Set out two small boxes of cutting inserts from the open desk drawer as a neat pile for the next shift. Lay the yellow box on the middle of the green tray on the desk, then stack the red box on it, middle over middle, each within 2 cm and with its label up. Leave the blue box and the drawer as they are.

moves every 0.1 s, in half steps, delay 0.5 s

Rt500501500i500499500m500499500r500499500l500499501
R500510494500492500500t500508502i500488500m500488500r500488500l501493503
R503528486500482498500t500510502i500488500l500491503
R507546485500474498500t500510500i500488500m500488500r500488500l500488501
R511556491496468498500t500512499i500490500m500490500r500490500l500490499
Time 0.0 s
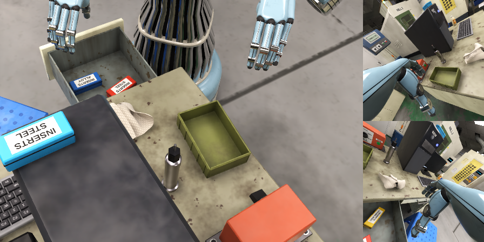C556 R448692445500600500479500402108t516523626i525655627m507655627r489656622l472656603e402688516 L560675424500600500521500598108t516477626i525345627m506345627r489344622l472344603e618681485

R512562499494464498500t500510500i500495500m500495500r500495500l500496499
R512564503492464497500i500496500m500496500r500496500l500498500 L500498502
R514564505492466497500i500499500m500499500l500499500
R513564507492466497500t500496500i500496500m500498500
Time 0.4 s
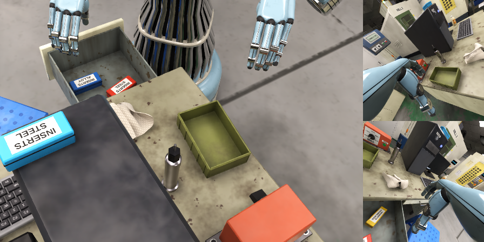C556 R448697443501600501488501401096t516531628i525644627m507644627r489644622l473647607e401690519 L560675424500600500521500598108t516477626i525345627m506345627r489344622l472344603e618681485

R513564507492464497500t500496499i500499500
R513566507492464497500t500501499i500499500
R515566507492464497500t500509500i500496501m500498500
R515566507494464498500t500505500i500501500m500499500
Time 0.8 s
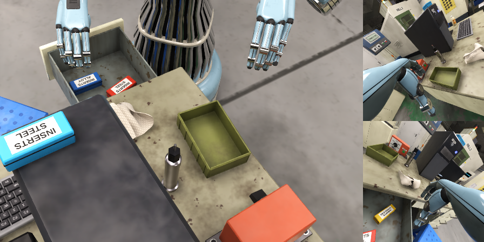C556 R451710442502600497514497401079t516541629i525636627m506636627r489636622l473639606e400696532 L560675424500600500521500598108t516477626i525345627m506345627r489344622l472344603e618681485

R513564507494466498500t501500500i500498500m500498500
R511564507492466497500t500499499i500503499m500501500
R511564507492466497500i500502500
R512564505494466500500
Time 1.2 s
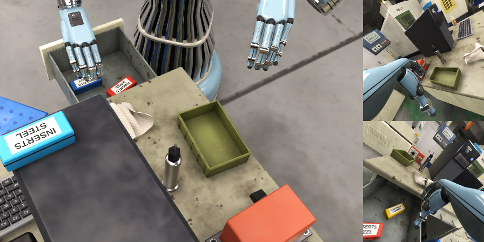C556 R454724443505600493540492409078t516540628i525634627m506635627r489636622l473638606e400698543 L560675424500600500521500598108t516477626i525345627m506345627r489344622l472344603e618681485

R514560505494466500500
R514556505494468500500t500499500
R512548503494474500500
R512538501496480500500
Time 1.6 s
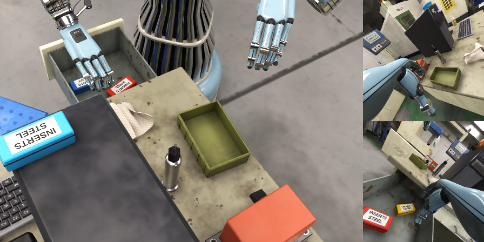C556 R457738444508599490563487423074t516543628i525633627m506634627r489636622l473638606e399697545 L560675424500600500521500598108t516477626i525345627m506345627r489344622l472344603e618681485

R508524501498486500500
hold
hold
hold
